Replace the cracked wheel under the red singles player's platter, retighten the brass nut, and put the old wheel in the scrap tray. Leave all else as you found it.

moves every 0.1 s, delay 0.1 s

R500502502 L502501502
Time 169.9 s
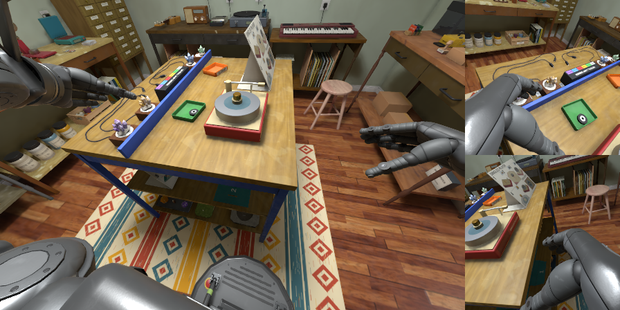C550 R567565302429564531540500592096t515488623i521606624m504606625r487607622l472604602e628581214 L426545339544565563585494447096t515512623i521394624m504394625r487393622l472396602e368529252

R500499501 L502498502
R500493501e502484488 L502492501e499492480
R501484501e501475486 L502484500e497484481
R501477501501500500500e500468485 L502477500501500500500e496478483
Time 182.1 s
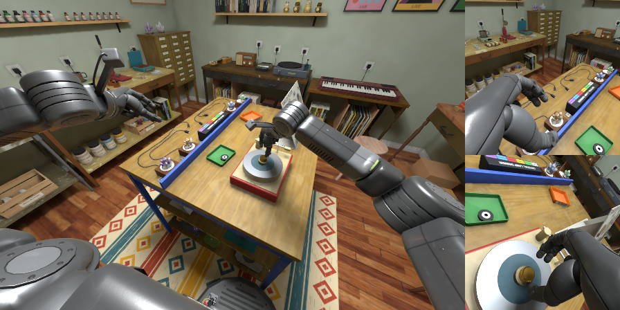C543 R532602366500600500493500600043t515518624i524575625m506576625r490540567l479539560e589572290 L439558358544576548554520418049t515486624i524423625m506422625r490460566l479461560e371540272

Rt501514498i499492499m500493498r500500497l500500498 L512510506502516512500t500499500i500501500m500501500r500500499l500501500
Rt500503500i500499500m500498500r500500499l500499500 L511511506502516513500t500502500i500498500l500500501
Rt500498500i500503500m500502500r500500501l500500501 L512511506502517513500r500500501l500500501
Rt499494501l500500501 L512511506502516513500
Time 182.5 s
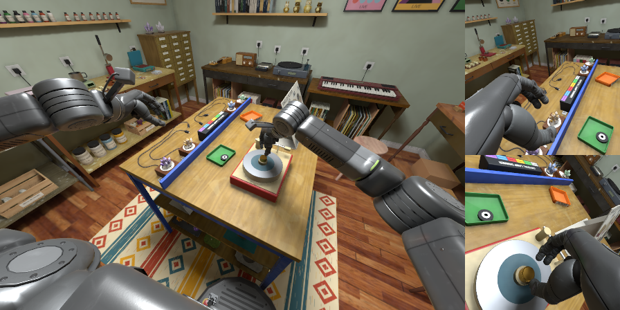C543 R532602366500600500493500600030t516525624i523570625m506571624r490540565l479539558e589572290 L443562359541582541531530410041t515481624i523425625m506425625r490460565l479461559e371540272

L512511506502516513500
L513511505503516513500
L512511506503517513500
L512510506502517513500
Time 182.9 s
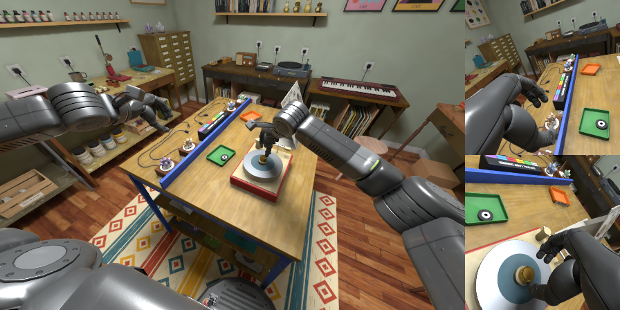C543 R532602366500600500493500600040t515520625i524574625m506575625r490540566l479539560e589572290 L446567360534587535504536407044t515483624i524423625m506424625r490460566l479461560e371540275

L512511506502516513500
L513511506502516513500
L513511506503516512500
L513510507503517512500
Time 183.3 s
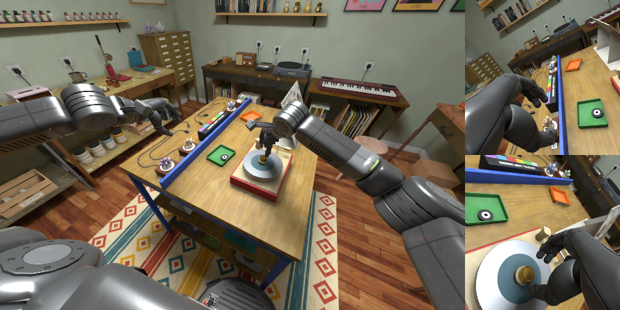C543 R532602366500600500493500600040t515520625i524574625m506575625r490540566l479539560e589572290 L449572361526592531477537410044t515483624i524423625m506424625r490460566l479461560e372542279

L514511507503517513500
L514511507502517513500
L515513507502516513500
L517517508503516513500
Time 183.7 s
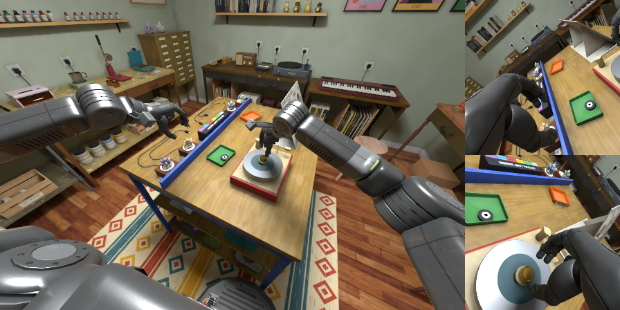C543 R532602366500600500493500600040t515520625i524574625m506575625r490540566l479539560e589572290 L453576363518594529451534420044t515483624i524423625m506424625r490460566l479461560e373548285

L522523509503516513500
L528533512503514511500
L533541514502512508500
L533545514502507505500
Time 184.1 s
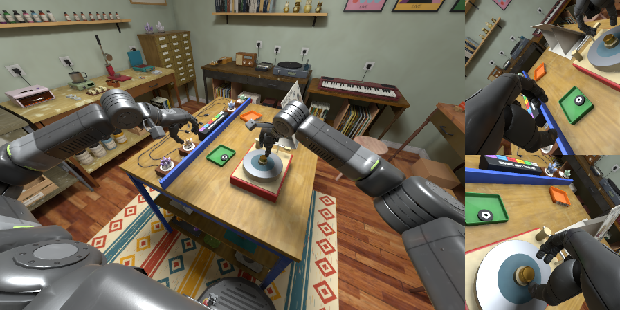C543 R532602366500600500493500600040t515520625i524574625m506575625r490540566l479539560e589572290 L460586365508595529430526434044t515483624i523423625m506424625r490460566l479461560e379567296

L530542512501503502500
L523534509501501500500
L516523507
L509513505
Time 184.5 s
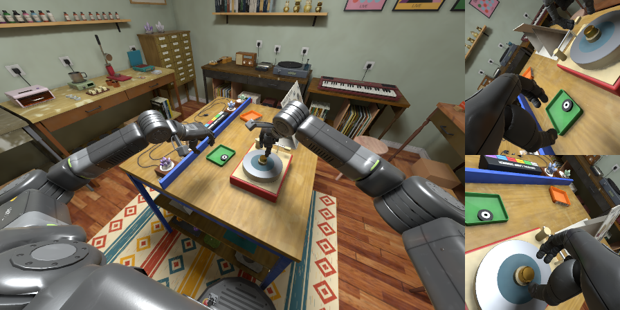C543 R531602366500600500493500600040t515520625i524574625m506575625r490540566l479539560e589572290 L471602369506595530424524439044t515483624i524423625m506424625r490460566l479461560e387581303

hold
hold
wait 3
R501502502 L502501503
R502503503 L503501504
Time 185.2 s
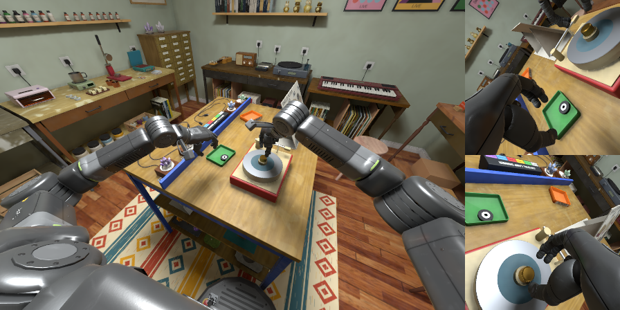C543 R531602366500600500493500600040t515520625i524574625m506575625r490540566l479539560e589572290 L473605370506595531424525440044t515483624i523423625m506424625r490460566l479461560e389584304

R502503504
hold
hold
R501501501500504500500
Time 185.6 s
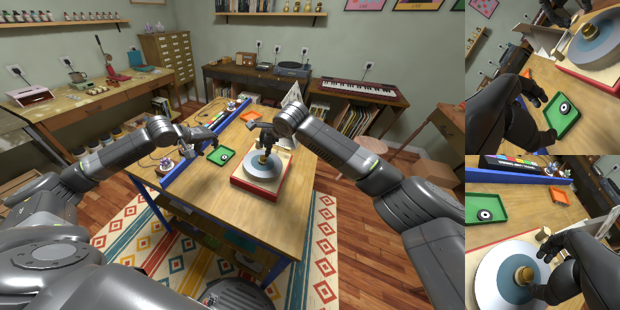C543 R532602367500600500493500600040t515520625i524574625m506575625r490540566l479539560e588572290 L474605370506595531424525440044t515483624i523423625m506424625r490460566l479461560e389584305

R501501501500523500500
R500502502500545500500e476492511
R499501503500557500500e462488516
R499501503500559500500e458475517
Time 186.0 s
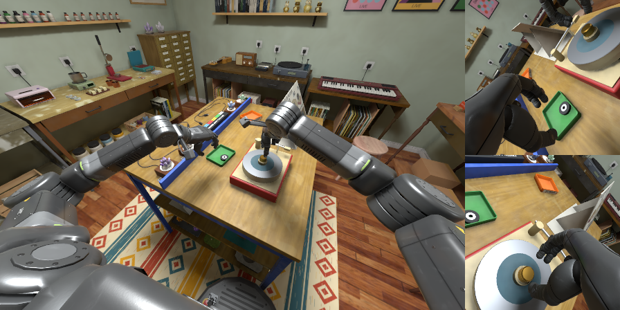C543 R531603366500600500522500598040t515520625i524574625m506575625r490540566l479539560e584572292 L474605370506595531424525440044t515483624i524423625m506424625r490460566l479461560e389584305

R499505502500546499500e467472512 L501502502
R500507501500532499500e477474508
R500512500500523499500e483481504
R500513500500520500500e483484504
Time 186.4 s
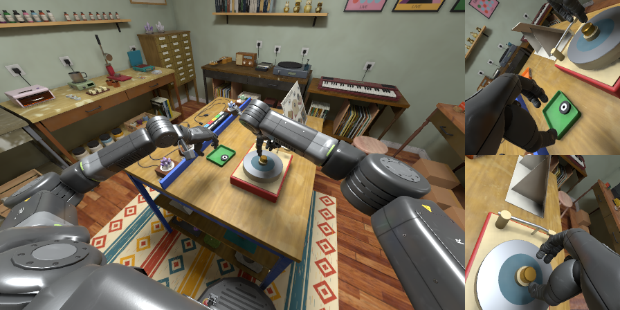C543 R531604366500600500577500564040t515520625i524574625m506575625r490540566l479539560e570563297 L474605370506595531424525440044t515483624i523423625m506424625r490460566l479461560e390584305

R500513501500520500500e482489503
R500512502500519500500e482496502
R499508503499512500500
R500504503
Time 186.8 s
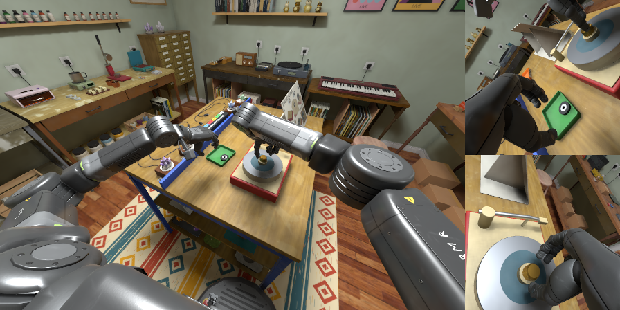C543 R531608366500600501591499541040t515520625i524574625m506575625r490540566l479539560e561560299 L474605370506595531424525440044t515483624i524423625m506424625r490460566l479461560e390584305

hold
hold
hold
R501507503500500501500
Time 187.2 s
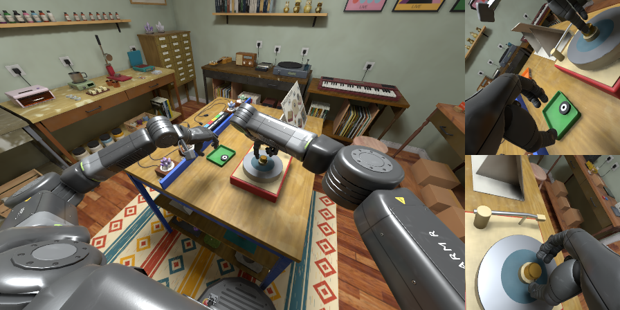C543 R531609366501600500593500537040t515520625i524574625m506575625r490540566l479539560e559560299 L474605370506595531424525440044t515483624i524423625m506424625r490460566l479461560e390584305

R501512504
R502515504
R501514503
hold
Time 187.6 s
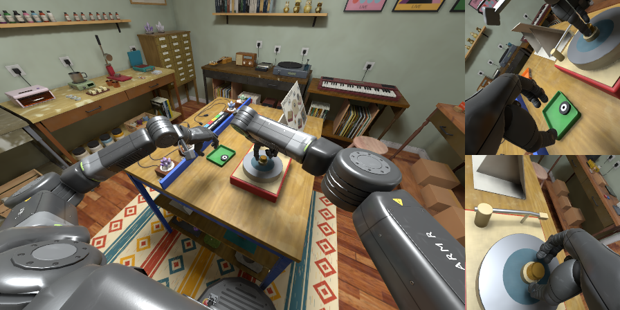C543 R531612367500600500593500537040t515520625i524574625m506575625r490540566l479539560e559562299 L474605370506595531424525440044t515483624i523423625m506424625r490460566l479461560e390584305

R500505502
hold
Rt500507500i500495500m500495500
Ri500489500m500490500
Rt500506499i500490500m500489500
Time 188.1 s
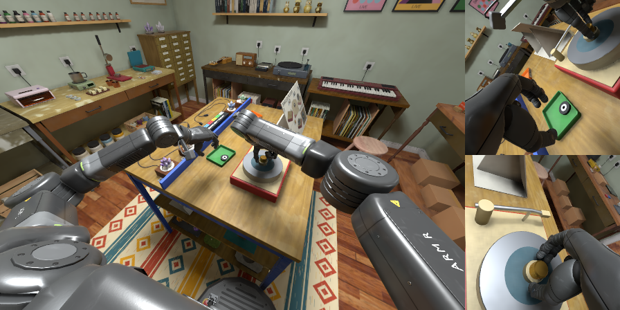C543 R531614366500600500593500537037t515521625i524573625m506573625r490540566l479539560e559563299 L474605370506595531424525440044t515483624i524423625m506424625r490460566l479461560e390584305

Rt500505500i500495500m500496500
Rt500504500i500501500 L501501502
Rt500501500i500498500m500499500
Rt500505498i499494499m500495499r500500498l500500499
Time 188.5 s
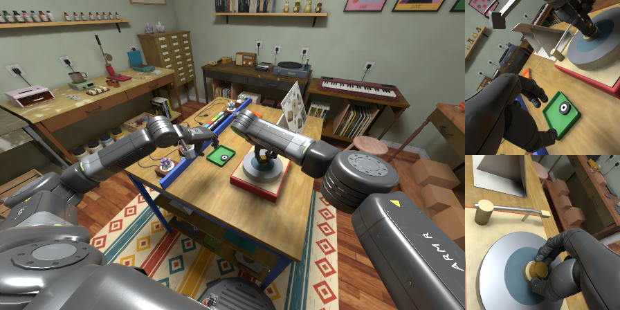C543 R531614366500600500593500537024t515528625i524567626m506566625r490540566l479539560e559563299 L474605370506595531424525440044t515483624i524423625m506424625r490460566l479461560e390584305

Rt501510497i499491498m500493498r500500497l501500497
R501502503500487500500t501512496i499491497m500492497r500500497
R501502502500465500500t501513496i499491497m500492497r500500497l501501497
R501502501500460500500r500500497e550493493
R501501500500475501500t502513497r500500497l500500498
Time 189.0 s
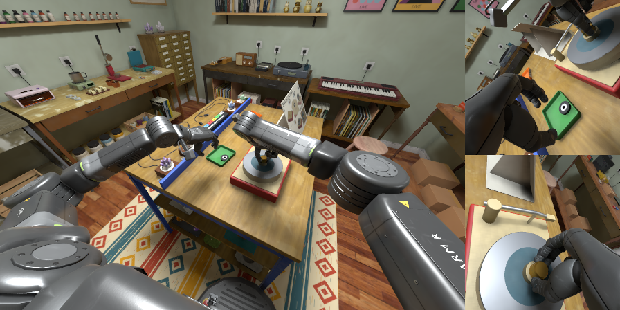C543 R532614367500600500584500554020t514528624i524564625m506564625r490540563l479539556e566563298 L474605370507595531424525440044t515483624i523423625m506424625r490460566l479461560e390584304

R500502501r500500497l500500498
hold
Rr500501497l500501498
R500502501500496500500
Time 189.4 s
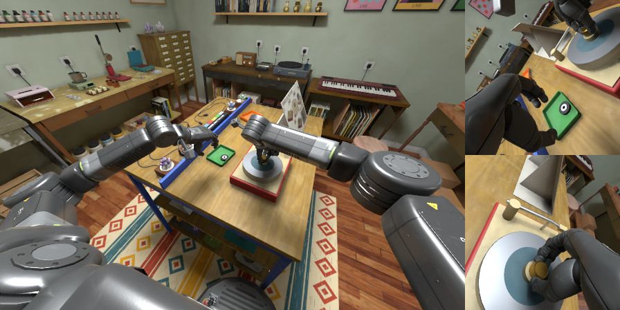C543 R531614366500600500570500572020t516528624i524564625m506563625r490540559l479540554e573562297 L474605370506595531424525440044t515483624i524423625m506424625r490460566l479461560e389584304

R500502502500477500500
R500502502500455500500i498491498r500501499l500501498
R501502501499442501500e552495481
R501502501499441501500
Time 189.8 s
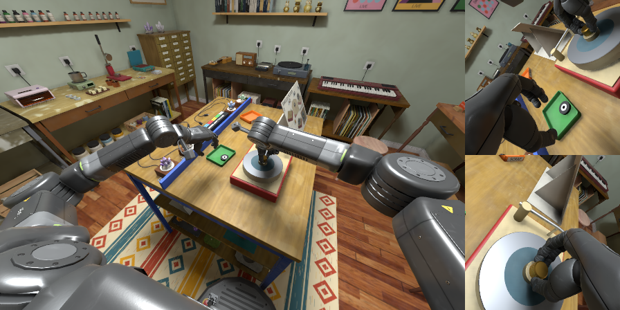C543 R532614366500600500546500589020t515528624i524564625m506563625r490541557l478541552e581562294 L474605370507595531424525440044t515483624i523423625m506424625r490460566l479461560e390584304

R501502501500446500500r499501499e534493484
R500502501500452500500
R501502501500456500500
R501502502499457501500
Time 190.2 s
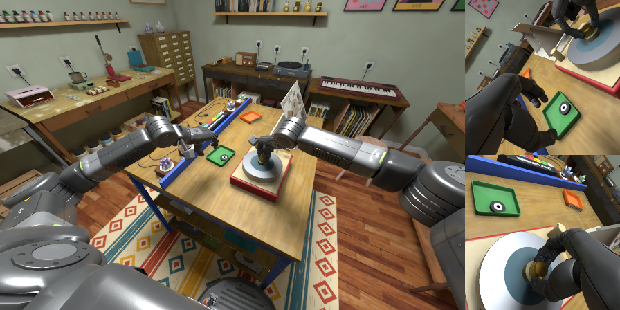C543 R531614366501600500473500596020t515529624i524564626m506564625r490542556l478542551e593562289 L473605370506595531424525440044t515483624i523423625m506424625r490460566l479461560e389584304

R501502502499458501500
R501502502499458500500
R502502503500457500500
R502502504499456500500t502512497r500501500
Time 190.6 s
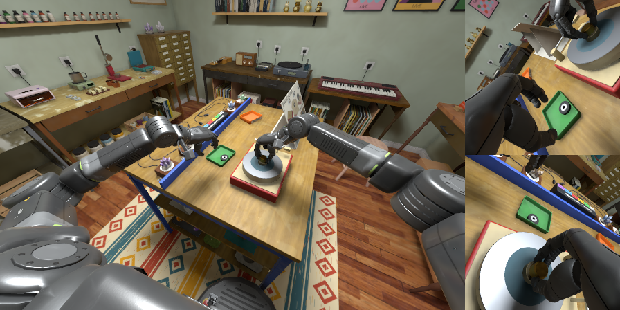C543 R531614366500600501424500565020t515529624i524564626m506564625r490542556l478542551e592567289 L473605370506595531424525440044t515483624i524423625m506424625r490460566l479461560e389584304

R502502504500466500500t501506499i499496499m500496499
R502502504500483500500t499500500i500501500m500501500r500499500
R502502503500506499500t500499500r500499500e519495493
R502502502499527500500t500499500i500502500m500502500
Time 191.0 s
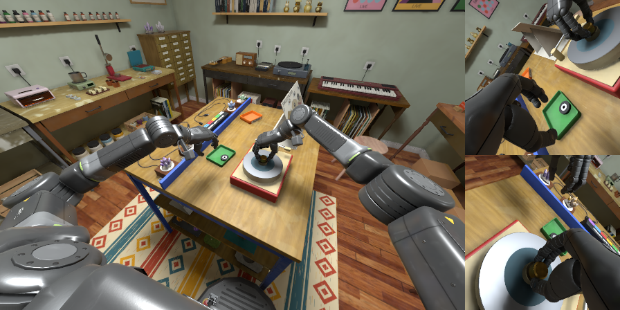C543 R532614367500600501403500526022t515527624i524565626m506564625r490542556l478542551e581568294 L474605370506595531424525440044t515483624i523423625m506424625r490460566l479461560e390584304

R502502501500540500500t500498500i500502500m500502500
R502502501500543501500t500497500i500503500m500503500
R501502502500541501500t500498500i500504500m500503500
R500502503500541501500
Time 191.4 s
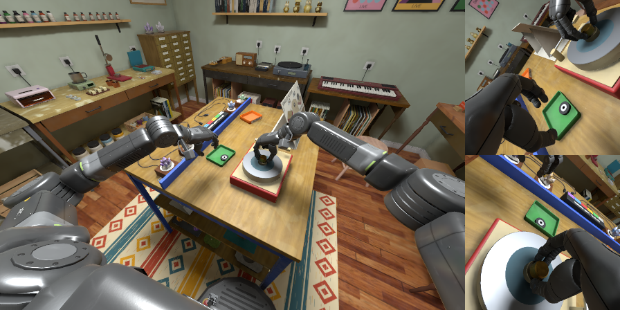C543 R532614366501600500425500566028t514525624i524568626m506568626r490542556l478542551e592566289 L474605370506595531424525440044t515483624i524423625m506424625r490460566l479461560e389584305

R500501503500542500500
R500501502500543500500r500500503l500499503
R500501502500545501500r500499503
R500501502500551501500r500499507l501498506
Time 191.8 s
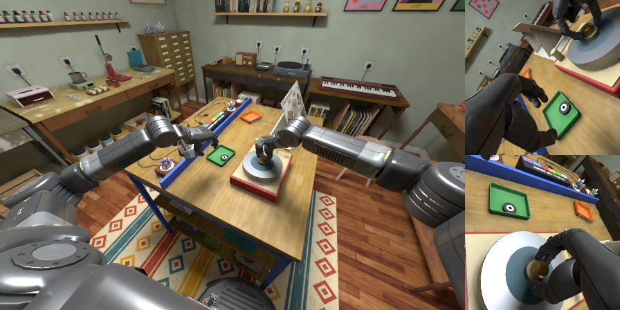C543 R531614366501600500472500596031t514524624i524571626m506570626r490542557l478541551e593561289 L474605370506595531424525440044t515483624i524423625m506424625r490460566l479461560e389584305

R500501503500556500500i500499500l500499503e469491514
R500501503500560500500r500500504l500500503
R500501503500561500500r500500502l500500502
R500501503499561500500r500500502e441499515
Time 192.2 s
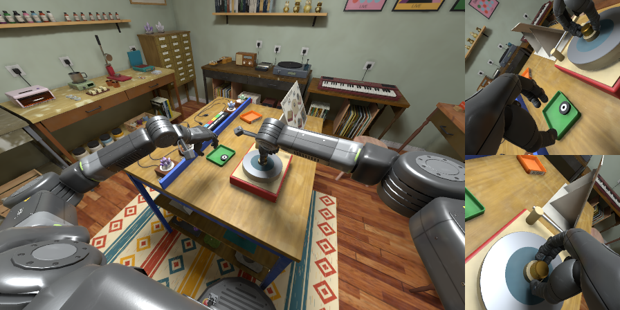C543 R531614366499600501544500590031t514524624i524570626m506570626r490540564l478540556e581559294 L474605370506595531424525440044t515483624i524423625m506424625r490460566l479461560e389584305

R500501503499556500500t501503500i500495500m500496500r500500502l501499502
R500501502499536500500t501505500i500493500m500494500
R500503501
R501502502499501500500t500504500i499498499m500499499
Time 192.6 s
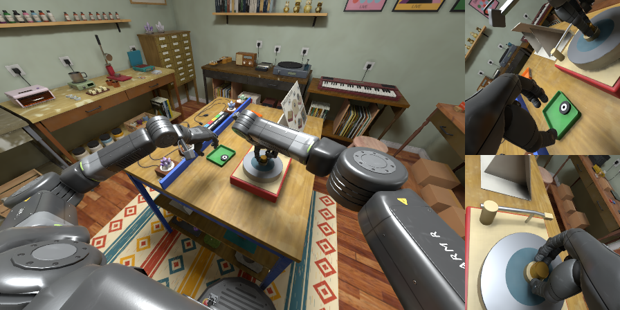C543 R531614367500600501592500539025t515527624i524566626m506567626r490540566l479539559e560561299 L474605370506595531424525440044t515483624i524423625m506424625r490460566l479461560e390584304

R501502501499493500500t500504499i499496498m500497498r500500499
R501502501499474500500t501509498i499494498m500495498r500500497l500501498
R501502501500453500500t501513496i499491498m500492498l501500497e556490492
R502502501500442500500r500500497l501501497
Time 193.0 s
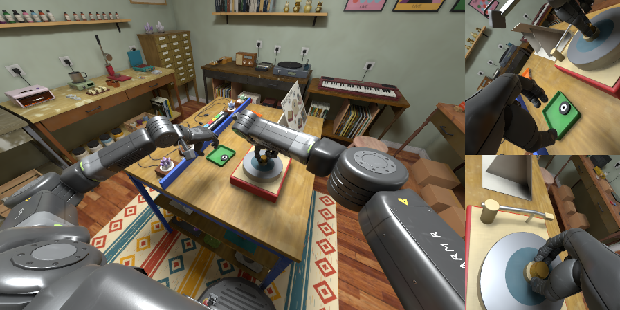C543 R531614367500600500587500550022t515529624i524565625m506566625r490540565l479539559e564561298 L474605370507595531424525440044t515483624i523423625m506424625r490460566l479461560e390584304

R502502500500440501500t501513496i499491498r500500497l501501498
R501502501499440501500t500513496r500500497l500500498e554495480
R501502501499442501500r500500497l500500498
R501502501500447500500e532493485
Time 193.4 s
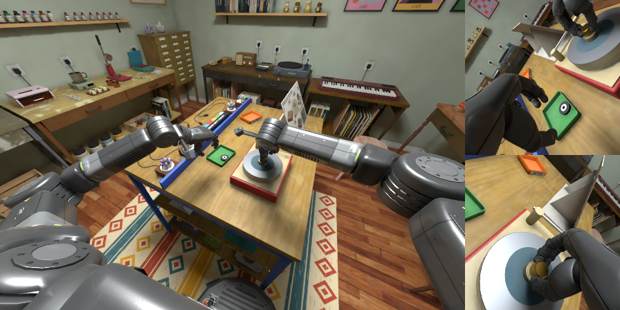C543 R531614366500600500524500597020t516529624i525564626m507565625r490540561l479540555e586560293 L474605370506595531424525440044t515483624i523423625m506424625r490460566l479461560e389584305

R502502501500453501500m499493497r500501497l500501498
R502502502500456501500
R502502503499458501500
R502502503500459501500r500501498l500501498
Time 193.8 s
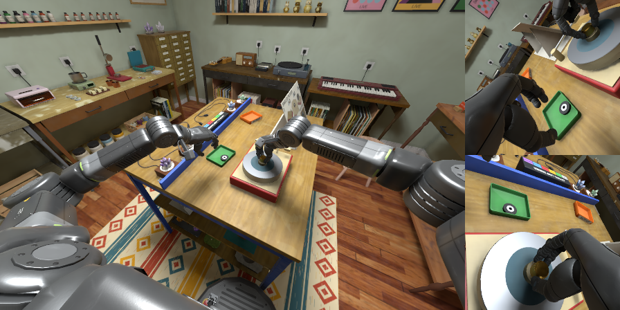C543 R531614366500600500457500590020t515530624i525564626m506565625r490541558l478541553e594561288 L474605370506595531424525440044t515483624i524423625m506424625r490460566l479461560e389584304

R502502503500459500500
R502501504500458500500
R503502505499457499500r499501499
R502502506500466500500
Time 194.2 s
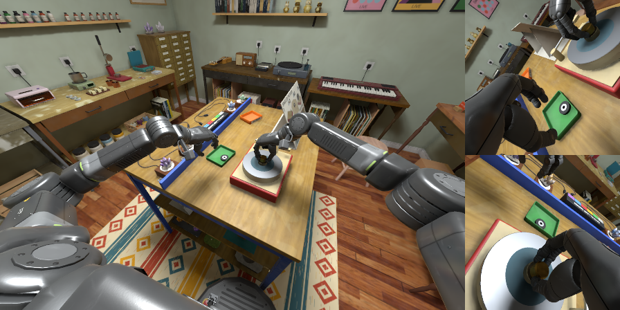C543 R531614366500600500416500554020t515529624i525563626m506565625r490542556l478542551e589567290 L474605370506595531424525440044t515483624i523423625m506424625r490460566l479461560e389584304

R502501505500481500500
hold
hold
hold
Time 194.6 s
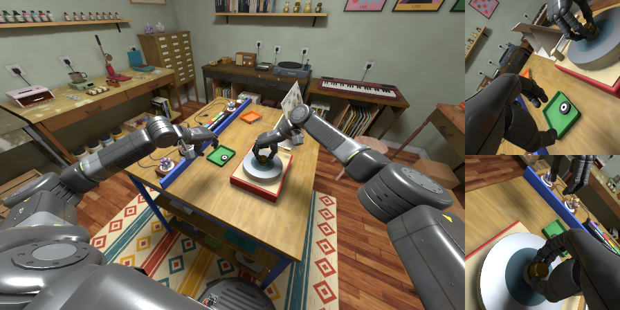C543 R532614366500600500403500525020t515529624i525563626m506564625r489543556l478542551e580568294 L474605370506595531424525440044t515483624i524423625m506424625r490460566l479461560e390584304

hold
R502502505500501500500t500510498i499495499m500496499
R503502504500504500500t500503500i500498500m500499500
R503502503500519500500t500499500i500501500m500501500e535494487
R503502502500535500500t500499500
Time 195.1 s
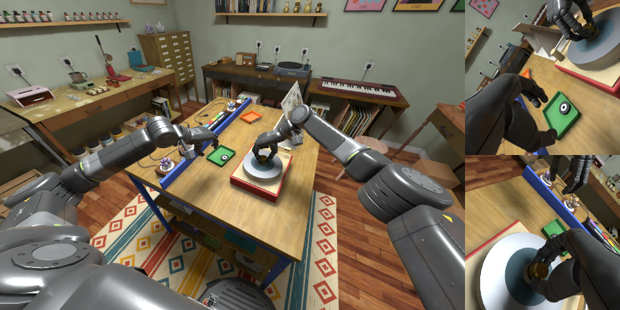C543 R532614367500600500404500527021t515528624i525563626m506565625r489543556l478542551e580568294 L474605370506595531424525440044t515483624i524423625m506424625r490460566l479461560e390584305

R502502501500543500500t500498499i500502499m500502499
R501502501500542501500t500497500i499502500
R501502502500541501500t500497500i499503500m500503500
R500502502500542501500t500499500m500502500e512489494
